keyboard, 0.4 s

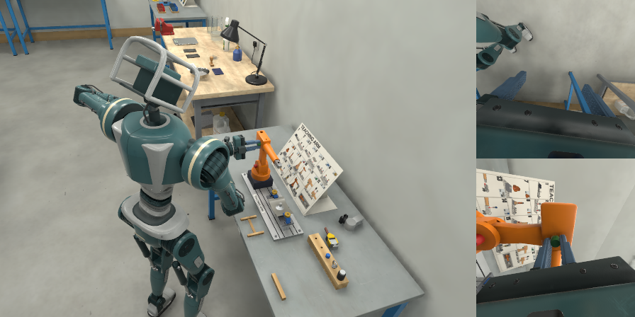R 139 922 1281, 95 0 32, -9 -96 25, 18. L -379 1026 1370, 0 100 0, -16 0 99, 110. Base. Camera 1956, 3 62 78, 100 -5 0

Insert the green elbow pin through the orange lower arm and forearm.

R> d3 w1 x17
